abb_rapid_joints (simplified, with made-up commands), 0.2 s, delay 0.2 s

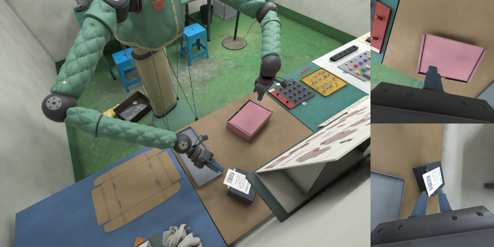R joints 52 65 -80 100 13 -22 -24, 851 -418 122, 82 23 -53, 51 14 85, 26. L joints 64 29 -77 95 65 -91 61, 786 35 165, 3 0 -100, -5 -100 -1, 0. Torso joints 837. Base. Camera 990 -685 905, -45 37 -81, 73 68 -9
T_ROB_R: MoveAbsJ [52.0,64.6,-79.5,99.6,13.2,-22.1,-24.2], v10, fine, tool0;
T_ROB_R: g_MoveTo 26.4;
T_ROB_L: MoveAbsJ [63.8,28.6,-76.8,95.2,65.2,-91.1,60.7], v10, fine, tool0;
T_ROB_L: g_MoveTo 0.0;
Set_torso [837.0];
Set_base [0.0,0.0,0.0];

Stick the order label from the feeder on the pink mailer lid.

T_ROB_R: MoveAbsJ [37.2,61.1,-64.9,96.4,-15.9,-17.1,-4.9], v300, fine, tool0;
